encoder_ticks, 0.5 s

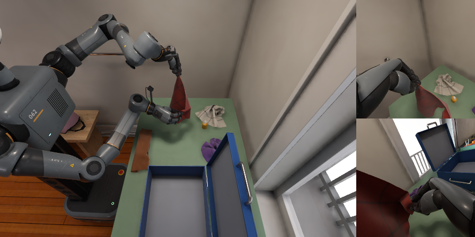R joints 50 3 -66 79 -21 -86 157, 632 149 166, 73 47 -49, 54 -84 0, 0, tips 17 39 125, 24 51 125, 6 49 126, -13 47 121. L joints 95 70 -78 111 69 -104 138, 621 234 351, 31 -7 -95, -25 -97 -1, 1, tips 15 -47 122, 24 -54 126, 6 -74 124, -15 -74 121. Torso joints 617. Base. Camera 666 -450 825, -5 65 -76, 100 5 -2
2612,2083,1299,2946,1813,1074,3833,0,17,39,125,24,51,125,6,49,126,-13,47,121,3133,2846,1161,3316,2835,859,3619,1,15,-47,122,24,-54,126,6,-74,124,-15,-74,121,617,0,0,2048

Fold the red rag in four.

2655,2132,1327,3032,1957,1086,3673,0,19,60,117,23,38,120,6,42,122,-12,47,121,3090,2963,1166,3383,2800,998,3459,0,20,-60,118,23,-43,121,6,-75,124,-15,-74,121,617,0,0,2048
